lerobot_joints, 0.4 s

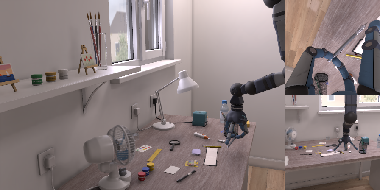R joints -47 -22 97 0 -75 -1, 106 115 65, 0 0 -100, 67 74 0, 3, tips 0 -9 133, 109 0 134, 0 10 133, -112 0 132. Torso joints 647. Base. Camera -1269 662 599, 98 -5 -20, -6 -100 -3
{"j1.pos": -47.1, "j2.pos": -21.7, "j3.pos": 97.0, "j4.pos": -0.3, "j5.pos": -75.1, "j6.pos": -0.6, "grip.pos": 2, "thumb_x.pos": 0.0, "thumb_y.pos": -9.1, "thumb_z.pos": 133.0, "index_x.pos": 108.5, "index_y.pos": 0.4, "index_z.pos": 134.4, "middle_x.pos": -0.1, "middle_y.pos": 10.0, "middle_z.pos": 132.6, "ring_x.pos": -111.7, "ring_y.pos": -0.2, "ring_z.pos": 131.8, "t1.pos": 647.3, "forward.pos": 0.0, "left.pos": 0.0, "turn_left.pos": 0.0}

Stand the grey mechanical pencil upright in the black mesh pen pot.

{"j1.pos": -56.1, "j2.pos": -22.8, "j3.pos": 104.0, "j4.pos": -1.2, "j5.pos": -81.0, "j6.pos": 9.4, "grip.pos": 0, "thumb_x.pos": 0.0, "thumb_y.pos": -8.0, "thumb_z.pos": 131.9, "index_x.pos": 111.9, "index_y.pos": 0.4, "index_z.pos": 131.4, "middle_x.pos": 0.0, "middle_y.pos": 8.6, "middle_z.pos": 131.6, "ring_x.pos": -112.0, "ring_y.pos": -0.3, "ring_z.pos": 131.6, "t1.pos": 647.3, "forward.pos": 0.0, "left.pos": 0.0, "turn_left.pos": 0.0}
